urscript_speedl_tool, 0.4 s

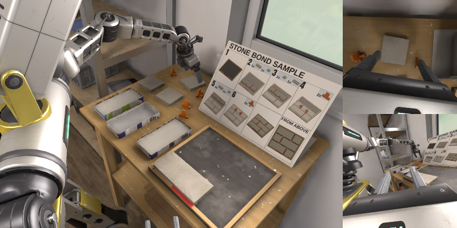R -20 583 283, -15 -16 98, 99 0 15, 52. L 97 653 1015, 28 95 16, 49 0 -87, 102. Base. Camera 726, 0 66 75, 100 0 0

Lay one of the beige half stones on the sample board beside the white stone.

speedl(in_tool([0.000, 0.000, 0.000, 0.00, 0.00, 0.00]), a=5) # right
rq_move(134) # right
speedl(in_tool([0.010, -0.039, 0.049, 0.04, 0.03, -0.11]), a=5) # left
rq_move(18) # left
set_base([0.000, 0.000, 0.000])
